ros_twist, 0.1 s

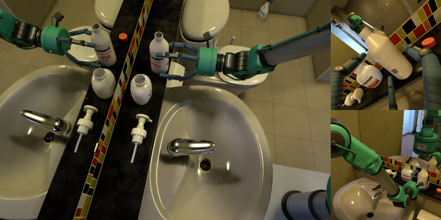R 880 -341 78, 100 0 -9, 0 -100 0, 118. Camera 777 157 689, 7 -43 -90, -98 -17 0

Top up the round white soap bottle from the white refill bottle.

twist: {linear: {x: 0.072, y: 0.004, z: -0.012}, angular: {x: 0.00, y: -0.01, z: 0.03}}
gripper: {position: 0.110}
